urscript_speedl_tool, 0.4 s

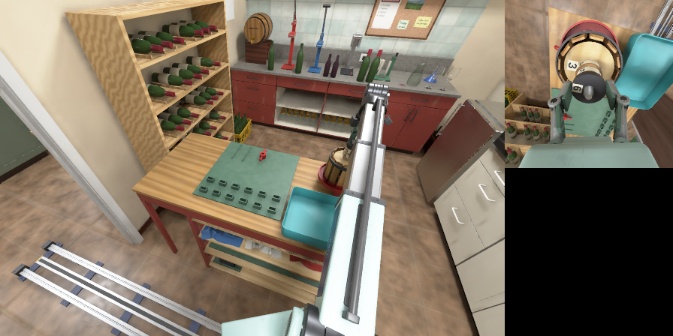R 456 544 737, 0 100 0, -9 0 -100, 56. Base. Camera 828, 0 69 73, 100 0 0

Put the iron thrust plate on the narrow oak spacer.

speedl(in_tool([0.000, 0.000, 0.017, 0.00, 0.00, 0.00]), a=5)
rq_move(134)
set_base([0.000, 0.000, 0.000])
